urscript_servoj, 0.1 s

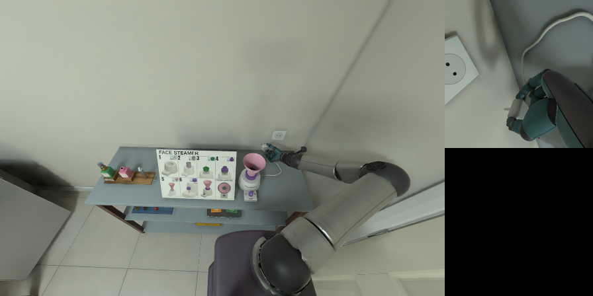R joints 59 75 43 89 58 16 34, 666 -134 146, 81 59 3, 12 -11 -99, 19, tips 15 24 124, 16 72 125, 6 45 62, -10 42 56, -22 41 51. Torso joints 791. Base. Head 0 49. Camera 21 152 874, 66 0 -75, 0 -100 0
servoj([1.0325, 1.3088, 0.7477, 1.5516, 1.0047, 0.2731, 0.5933])
rq_move(204)
set_thumb([0.015, 0.024, 0.124])
set_index([0.016, 0.072, 0.125])
set_middle([0.006, 0.045, 0.062])
set_ring([-0.010, 0.042, 0.056])
set_little([-0.022, 0.041, 0.051])
set_torso([0.791])
set_base([0.000, 0.000, 0.0000])
set_head([-0.0007, 0.8490])

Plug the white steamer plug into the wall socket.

servoj([1.0125, 1.2326, 0.6558, 1.5084, 1.0823, 0.3169, 0.8315])
rq_move(244)
set_thumb([0.020, 0.063, 0.108])
set_index([0.021, 0.031, 0.107])
set_middle([0.007, 0.045, 0.062])
set_ring([-0.011, 0.043, 0.056])
set_little([-0.021, 0.041, 0.052])
set_head([-0.0022, 0.8492])
